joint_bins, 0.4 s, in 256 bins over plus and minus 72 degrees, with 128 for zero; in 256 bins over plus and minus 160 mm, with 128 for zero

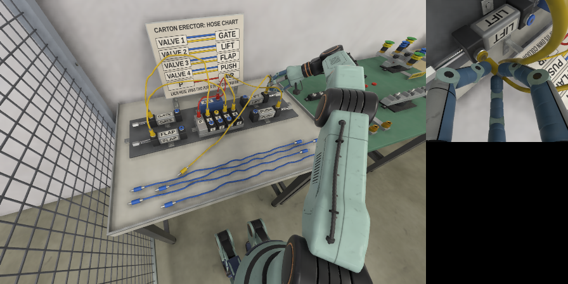R joints 40 55 36 57 85 -95, 631 -291 106, 49 58 -65, 46 46 76, 10, tips 0 -17 147, 10 4 146, -9 5 146. Torso joints 161. Base. Head -17 53. Camera 51 189 553, 58 -18 -80, -29 -96 0

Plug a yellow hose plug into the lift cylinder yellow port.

128 128 129 128 128 127 0 128 128 128 128 128 128 128 128 128 128 128 128 128 128 128
